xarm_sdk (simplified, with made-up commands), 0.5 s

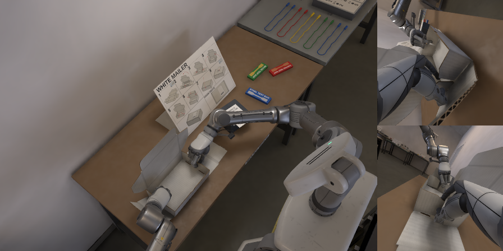R 549 -112 38, -4 45 -89, 18 88 44, 0, tips 19 44 121, 22 60 125, 7 48 68, -11 47 60. L 594 116 44, 54 -2 -84, 4 100 0, 15, tips 16 -29 122, 18 -72 123, 7 -47 79, -11 -43 70. Base. Camera 96 428 1376, 37 -43 -82, -81 -58 -7
right.set_servo_cartesian([549.2, -112.4, 37.8, 153.9, -6.8, 171.9])
right.set_gripper_position(0)
right.move_thumb(18.7, 44.1, 121.5)
right.move_index(22.3, 60.1, 124.7)
right.move_middle(7.1, 48.4, 67.7)
right.move_ring(-11.2, 47.2, 60.0)
left.set_servo_cartesian([593.8, 116.4, 44.3, 179.9, 32.4, 177.7])
left.set_gripper_position(119)
left.move_thumb(16.1, -29.0, 122.2)
left.move_index(17.6, -72.4, 123.4)
left.move_middle(6.9, -47.1, 79.1)
left.move_ring(-10.8, -43.1, 70.2)
base.move(0.0, 0.0, 0.0)

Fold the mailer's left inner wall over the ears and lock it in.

right.set_servo_cartesian([550.9, -111.3, 27.6, 153.1, -1.8, 172.1])
right.move_thumb(24.7, 55.1, 117.4)
right.move_index(22.1, 44.2, 114.8)
right.move_middle(7.1, 48.4, 67.6)
right.move_ring(-11.1, 47.1, 60.3)
left.set_servo_cartesian([556.5, 126.8, 111.5, 183.1, 22.8, 178.6])
left.move_thumb(16.0, -28.7, 122.1)
left.move_index(17.2, -72.3, 123.3)
left.move_middle(6.9, -47.2, 79.4)
left.move_ring(-11.0, -43.3, 71.1)
